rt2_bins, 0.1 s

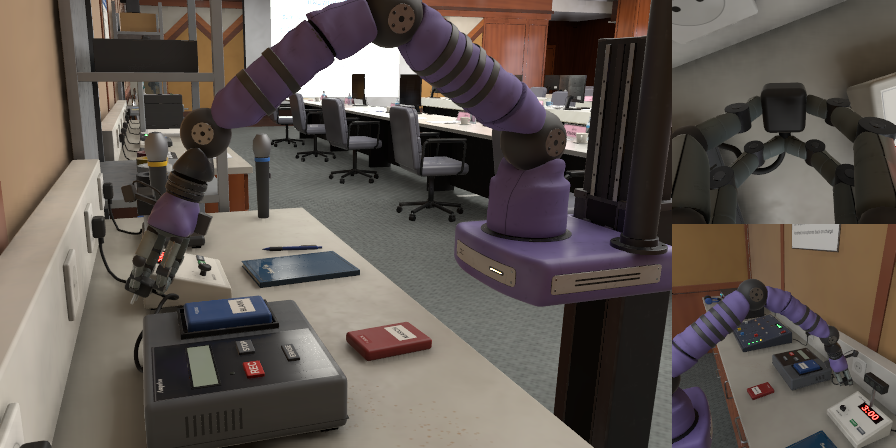R 741 6 78, 38 -2 -93, -28 -95 -9, 28, tips 18 -22 146, 18 23 146, -18 6 141, -18 -6 142. Camera 737 956 399, -29 -93 -24, -95 30 0

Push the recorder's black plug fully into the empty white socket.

0 130 130 129 122 109 139 228 128 128 128 128 128 128 128 128 128 128 128 128
